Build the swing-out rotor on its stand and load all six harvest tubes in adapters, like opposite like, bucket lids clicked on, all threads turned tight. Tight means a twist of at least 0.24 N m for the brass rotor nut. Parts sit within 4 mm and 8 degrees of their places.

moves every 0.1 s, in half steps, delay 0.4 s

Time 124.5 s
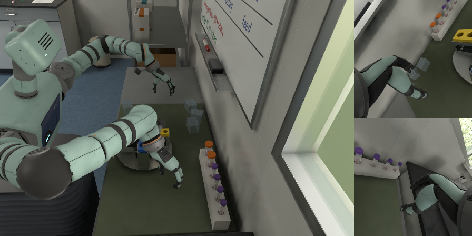C538 R503654369500600500575500433047t512509605i518569605m504569605e444594324 L493654494500600500402500521065t513499604i518422605m503422606e416619550

L546502434t500495500i500505500
L558506419t500495500i500505500m500505500
L560508413t500495500i500505500m500504500
L561510411i500502500m500501499
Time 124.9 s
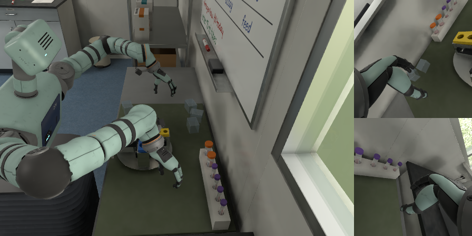C538 R502653370500600500575500433047t512509605i518569605m504569605e444594324 L495654491500600500402500521063t513499604i518423605m503423606e419620549

L559510411t500490500i500506500m500504499
L561512411t500498500i500502500m500501500
L561514411t500501500i501500500
L561514411i500498500
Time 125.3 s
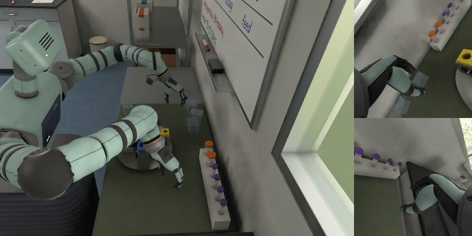C538 R503654369500600500575500433047t512509605i518569605m504569605e444594324 L508656474499600500402499521051t513492605i517430605m504429606e436624537

L562514413498498498500
L560516415
L558516419
L553514425
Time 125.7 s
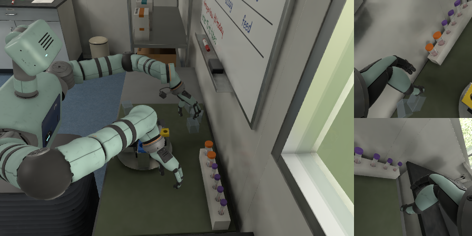C538 R502654369500600500575500433047t512509605i518569605m504569605e444594324 L522659454499600500402499521046t513489605i518432605m504430605e451627518

L537512443
L523510466
L511504485
L502500496
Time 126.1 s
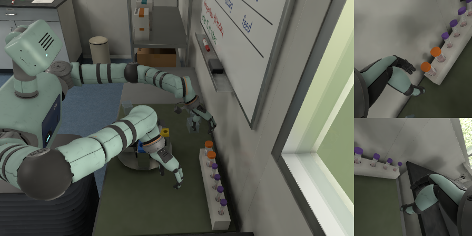C538 R503654369500600500575500433047t512509605i518569605m504569605e444594324 L536663436498600500402498520047t513490605i518431605m504430605e459629494

L498498500
L498496502500500498500
hold
hold
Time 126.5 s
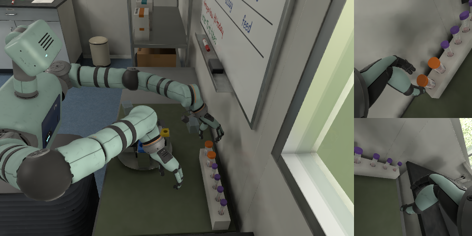C538 R502654369500600500575500433047t512509605i518569605m504569605e444594324 L541666429499600500402499520047t513490605i517431605m504430605e460629480

hold
hold
L495498506
hold
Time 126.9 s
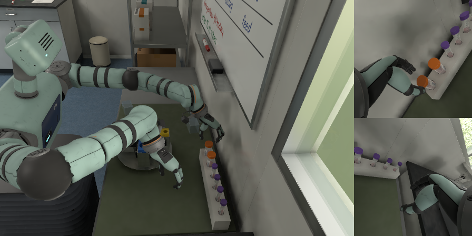C538 R502654369500600500575500433047t512509605i518569605m504569605e444594323 L542665428500600500402500520047t513490605i517431605m504430605e460629479

L496496504
hold
hold
hold
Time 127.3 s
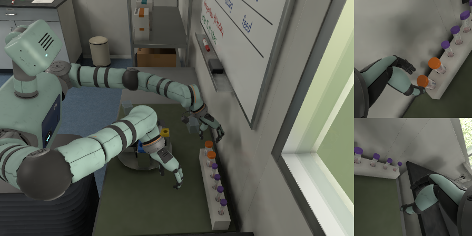C538 R502654369500600500575500433047t512509605i518569605m504569605e444594323 L542666429500600500402500520047t513490605i517431605m504430605e460629480

hold
hold
L496516502t500496500i500504500m500504500
L496532500t500495500i500505500m500505500
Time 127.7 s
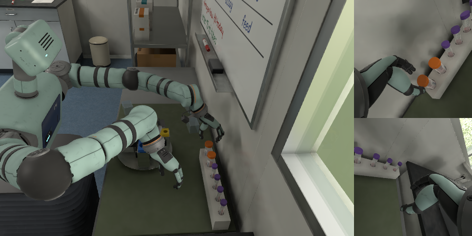C538 R502654369500600500575500433047t512509605i518569605m504569605e444594323 L542666429500600500402500520047t513490605i517431605m504430605e460629480

L498528500t500495500i500505500m500505500
L498518502t500496500i500505500m500505500
L496508504t500496500i500505500m500505500
Lt500496500i500505500m500505500
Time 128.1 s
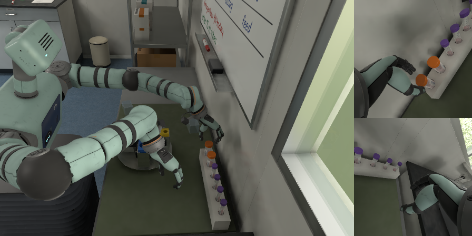C538 R502654369500600500575500433047t512509605i518569605m504569605e444594323 L541668429500600500402500520044t513489605i517433605m504432605e460630480

L496498502t500496500i500505500m500505500
L496498502t500496500i500505500m500505500
Lt500501500i500501500m500505500
Lt500496499i500503499m500501499
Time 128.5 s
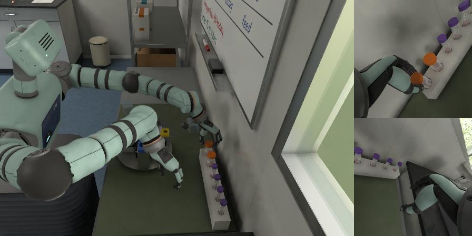C538 R503654369500600500575500433047t512509605i518569605m504569605e444594323 L542672429500600500402500520032t513484605i517439605m504439605e460633480

Lt501487497i500508498m500503498
Lt501479495i500512497m500505498
Lt502479494i500513496m500506498
Lt502479494i499514496m500507498
